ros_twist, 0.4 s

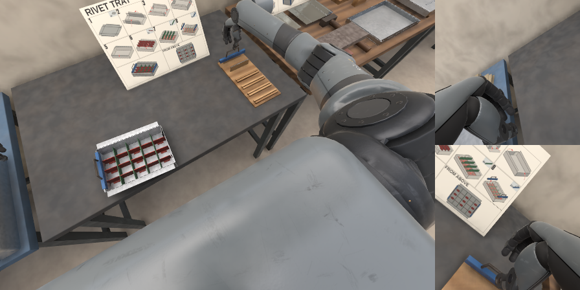R 715 -455 897, 2 1 -100, 100 6 2, 29, tips 16 24 123, 26 70 124, 6 69 124, -13 40 67. L 597 414 950, 0 0 -100, -96 -28 0, 12, tips 16 -32 123, 25 -61 125, 6 -61 125, -13 -40 67. Base. Camera 102 -30 1457, 36 -21 -91, -50 -87 0

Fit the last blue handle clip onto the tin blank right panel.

right_twist: {linear: {x: 0.000, y: -0.020, z: -0.098}, angular: {x: 0.00, y: 0.00, z: -0.03}}
right_gripper: {position: 0.028}
right_thumb: {thumb_x: 0.001, thumb_y: 0.003, thumb_z: 0.000}
right_index: {index_x: 0.000, index_y: -0.003, index_z: 0.000}
right_middle: {middle_x: 0.000, middle_y: -0.004, middle_z: 0.000}
right_ring: {ring_x: 0.000, ring_y: 0.000, ring_z: 0.000}
left_twist: {linear: {x: 0.000, y: 0.000, z: 0.000}, angular: {x: 0.00, y: 0.00, z: 0.00}}
left_gripper: {position: 0.012}
left_thumb: {thumb_x: 0.000, thumb_y: 0.000, thumb_z: 0.000}
left_index: {index_x: 0.000, index_y: 0.000, index_z: 0.000}
left_middle: {middle_x: 0.000, middle_y: 0.000, middle_z: 0.000}
left_ring: {ring_x: 0.000, ring_y: 0.000, ring_z: 0.000}
cmd_vel: {linear: {x: 0.000, y: 0.000}, angular: {z: 0.000}}
